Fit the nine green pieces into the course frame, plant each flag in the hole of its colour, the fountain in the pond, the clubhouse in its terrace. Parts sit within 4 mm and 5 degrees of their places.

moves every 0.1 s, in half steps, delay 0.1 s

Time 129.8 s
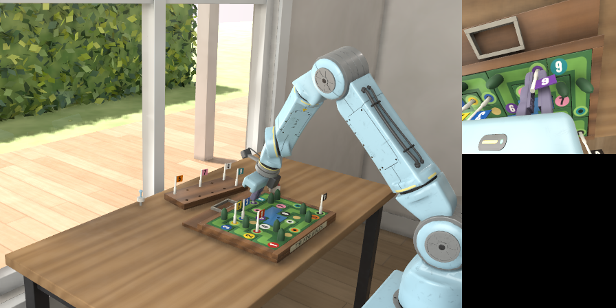C518 R526648594476593527560493579006e561544526

hold
hold
hold
hold
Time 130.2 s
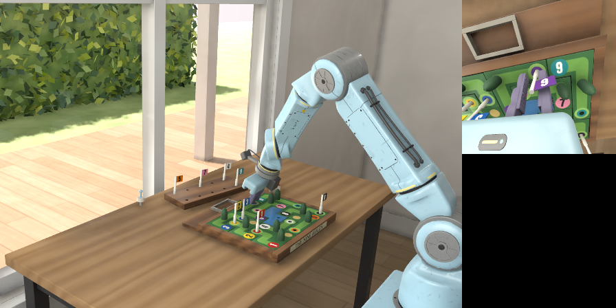C518 R526649594476593527560493579018e561544527

R500500500
R501500502
R503500503
R505498502
R512486493
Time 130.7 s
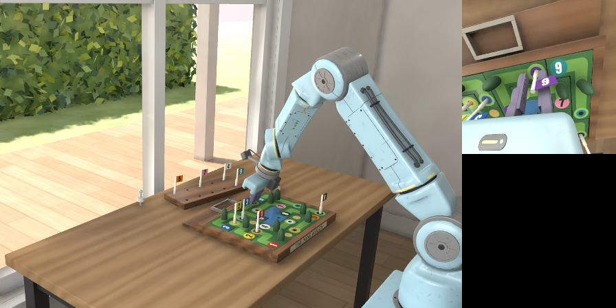C518 R527649595476593527560493579018e561544527

R521468482
R528442475501502502500
R523424477502504506500
R482440510504508509500
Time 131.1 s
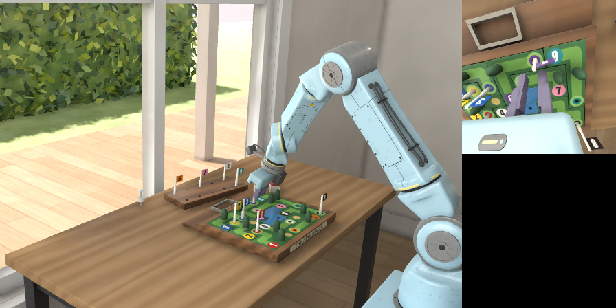C518 R531642591475593527561493579018e566539522

R438472548506510513500
R413500570506510513500
R413510570506510513500
R411518571507510512500
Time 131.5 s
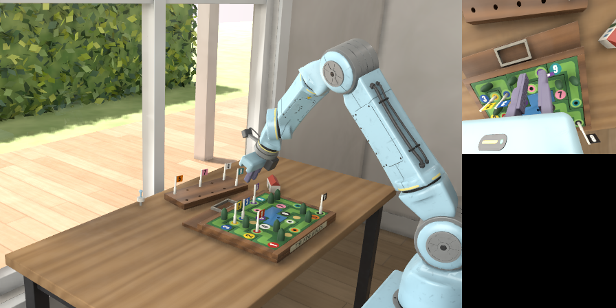C518 R523634597470590532566495575018e563541521

R413520570507510512500
R413520570507508512500
R416520569509508511500
R433516557508506509500
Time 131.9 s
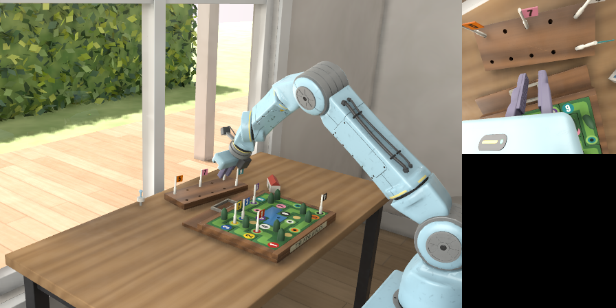C518 R502638614465585539572498569018e551555529

R451512538506504508500
R475504522
hold
hold
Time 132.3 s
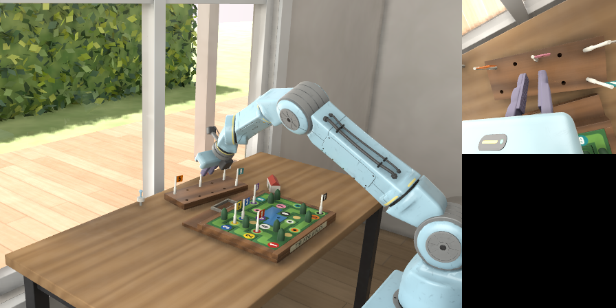C518 R491640623462582543574500567018e545566534

hold
R490524513
R480546524
R477554527
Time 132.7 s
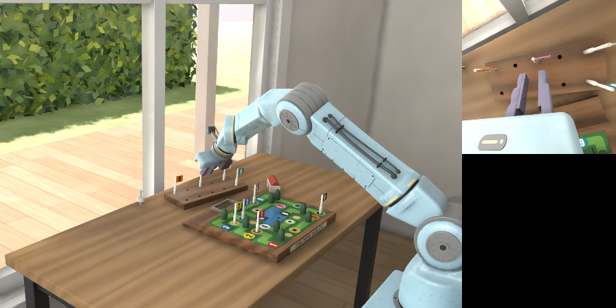C518 R490642624461581544574500567018e544568535

R481540521
R487524510
R491510499
R494498496500500500500
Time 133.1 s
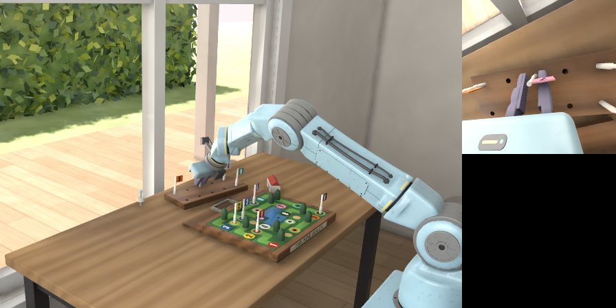C518 R486651629462582543574500567018e541578540

hold
hold
R500500500500500500490
hold
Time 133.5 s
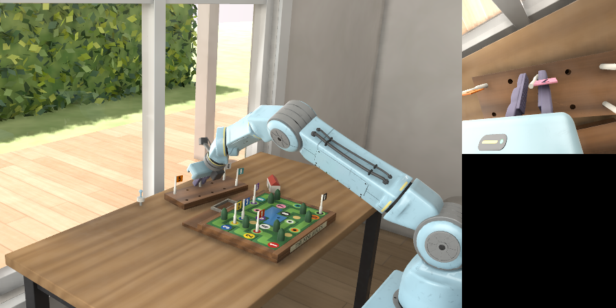C518 R485651628462582543575500567018e541578539

hold
hold
R502498499
R502484499
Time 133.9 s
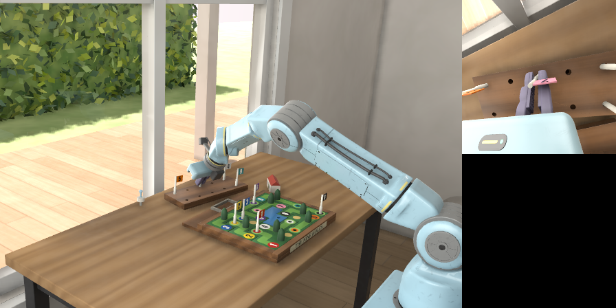C518 R485651628462582543574500567007e541578539

R500464500
R500440500e511472491
R506430493502500499500
R531446467506502493500
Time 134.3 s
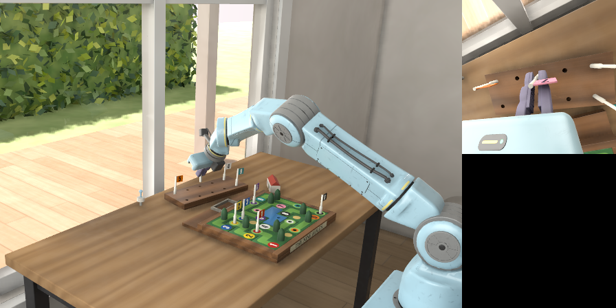C518 R486644628462582543574500567007e542575538

R556474437510502487500
R569494422512502486500
R575504422512500488500
R575508420509498492500
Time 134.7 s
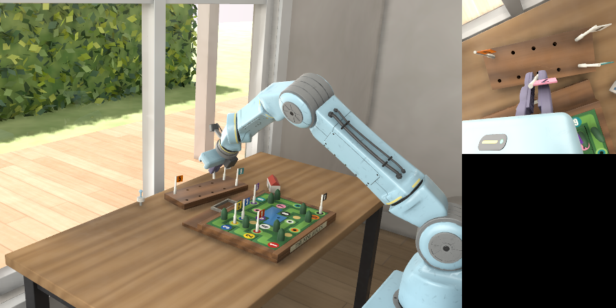C518 R498636615468581550575489566007e545560525

R575510420504494494500
R569510427499490498500
R559510440496490502500
R552508445496490502500
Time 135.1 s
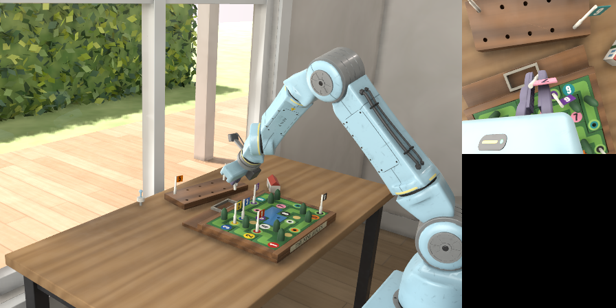C518 R511638600468580551571485569007e558544520

R545508448494488502500
R539508455493488505500
R539508459493488505500
R534514463493488505500e564492538
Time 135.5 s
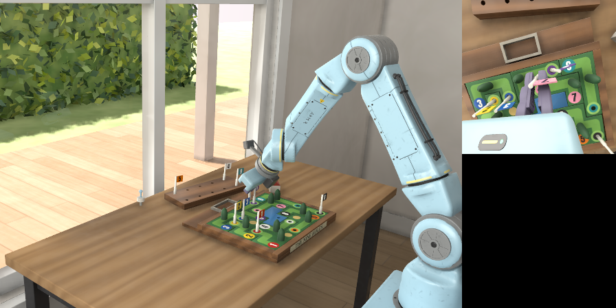C518 R522640588461581545565489575007e577536528

R523526473494492502500e543506540
R513528484496496502500e527512536
R507516495e511506519
R501504497e502502506
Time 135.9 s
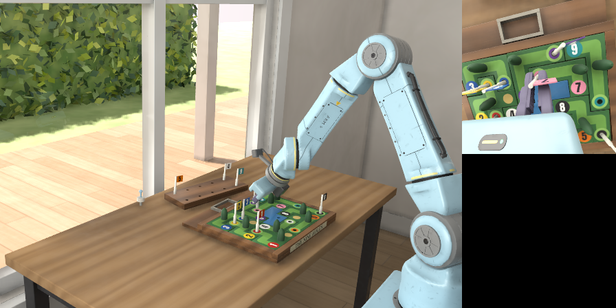C518 R527644582457581540561493579007e588536536

Re501500502
hold
hold
R500504500
R497506499497500499500
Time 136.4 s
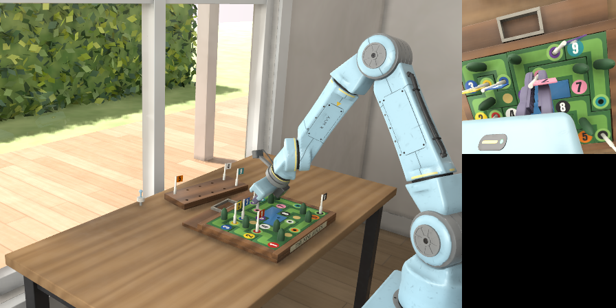C518 R527644582457581540561493579007e588536537

R497506499
R500506500
R503508501
R500510500
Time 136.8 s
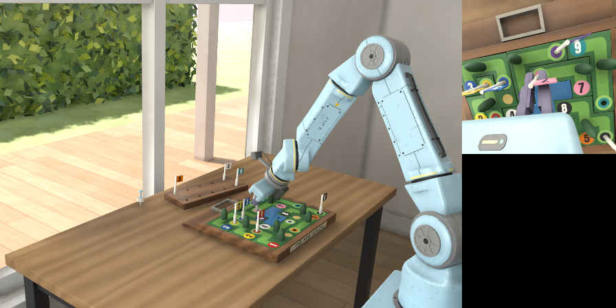C518 R526646582458582539561494579007e587537538

hold
hold
R500500500
hold
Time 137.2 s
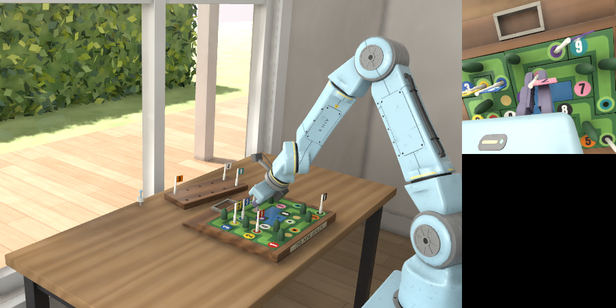C518 R526647582458582539561494579007e587537539

R500502500
R500504500
R500508500
R500510500
R500510500500500500510
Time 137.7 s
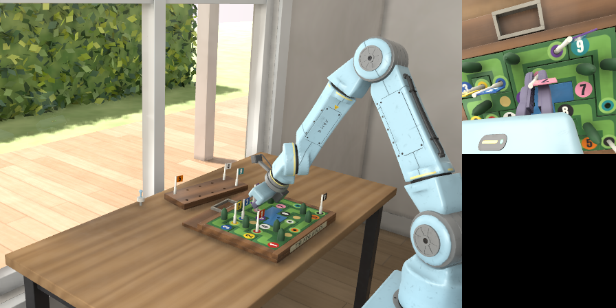C518 R526648582458582539561494579007e587538540

R502506499
hold
R500500500
hold
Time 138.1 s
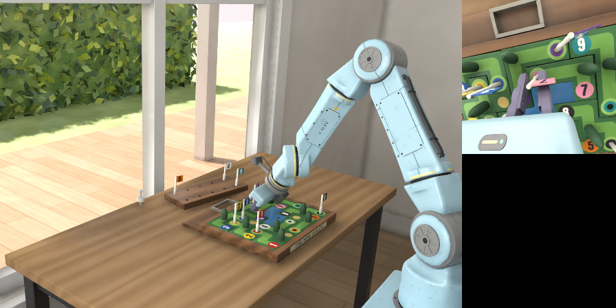C518 R527649582458582539561494579017e587539541

R501500502
R502500504
R502500504
R505500502
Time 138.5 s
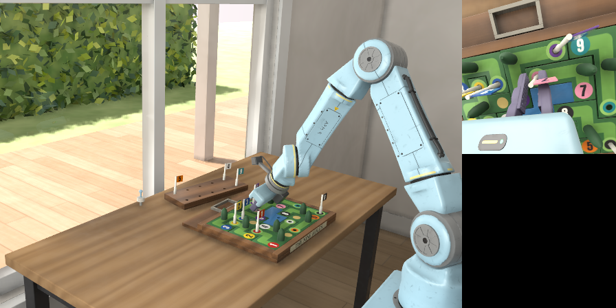C518 R527649583458582539561494579017e587539542

R512490493
R522476484
R535454476499500498500
R544442475495500493500
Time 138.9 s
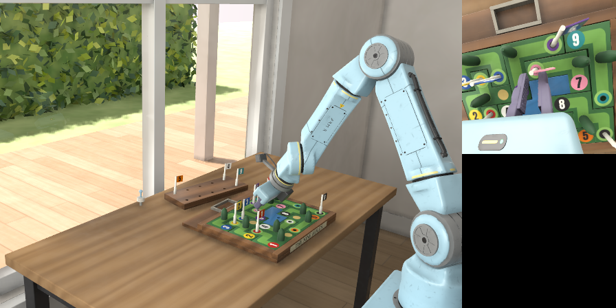C518 R529647581458582539561494579017e590537540

R531446491492498491500
R512462512487498490500
R504468524487498490500e468492455
R502466521489498490500e477496471
